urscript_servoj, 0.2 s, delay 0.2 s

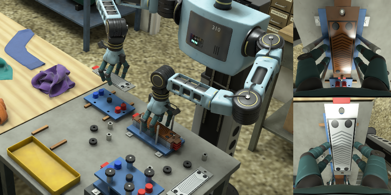R joints 88 71 -91 130 -92 88 59, 372 -239 138, 0 1 -100, -100 0 0, 53, tips 19 -35 131, 19 35 131, -19 35 131, -19 -35 131. L joints 71 23 -87 106 -108 91 82, 391 21 60, 0 0 -100, 100 0 0, 67, tips 18 42 131, 19 -41 131, -19 -42 131, -19 42 131. Torso joints 744. Base. Camera 1442 819 1125, -63 -52 -58, -68 73 9
servoj([1.5434, 1.2317, -1.5870, 2.2622, -1.6045, 1.5392, 1.0298]) # right
rq_move(134) # right
set_thumb([0.019, -0.035, 0.131]) # right
set_index([0.019, 0.035, 0.131]) # right
set_middle([-0.019, 0.035, 0.131]) # right
set_ring([-0.019, -0.035, 0.131]) # right
servoj([1.2334, 0.4058, -1.5113, 1.8458, -1.8894, 1.5829, 1.4294]) # left
rq_move(103) # left
set_thumb([0.018, 0.042, 0.131]) # left
set_index([0.019, -0.041, 0.131]) # left
set_middle([-0.019, -0.042, 0.131]) # left
set_ring([-0.019, 0.042, 0.131]) # left
set_torso([0.744])
set_base([0.000, 0.000, 0.0000])

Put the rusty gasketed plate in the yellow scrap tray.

rq_move(168) # right
set_thumb([0.019, -0.027, 0.129]) # right
set_index([0.019, 0.021, 0.129]) # right
set_middle([-0.019, 0.021, 0.129]) # right
set_ring([-0.019, -0.020, 0.129]) # right
servoj([1.2310, 0.4063, -1.5136, 1.8467, -1.8931, 1.5796, 1.4304]) # left
rq_move(116) # left
set_thumb([0.018, 0.038, 0.131]) # left
set_index([0.019, -0.036, 0.131]) # left
set_middle([-0.019, -0.036, 0.131]) # left
set_ring([-0.019, 0.036, 0.131]) # left
set_base([0.000, 0.000, 0.0001])
